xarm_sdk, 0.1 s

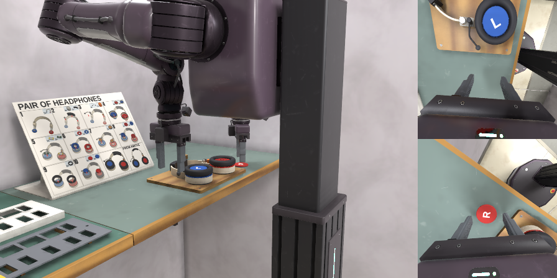R 292 -400 35, 0 0 -100, -61 79 0, 70. L 300 -19 87, 0 0 -100, -100 1 0, 61. Base. Camera -394 804 375, 55 -81 -20, -83 -56 -1
right.set_servo_cartesian([291.7, -400.3, 35.4, 179.9, -0.1, -142.6])
right.set_gripper_position(537)
left.set_servo_cartesian([299.7, -18.8, 86.9, -180.0, -0.1, -90.8])
left.set_gripper_position(469)
base.move(0.0, 0.0, 0.0)

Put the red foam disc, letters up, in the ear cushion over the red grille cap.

right.set_servo_cartesian([292.4, -402.5, 23.5, 179.8, -0.1, -142.6])
left.set_servo_cartesian([299.7, -19.0, 86.8, -179.9, -0.2, -90.9])
base.move(0.1, 0.0, 0.0)
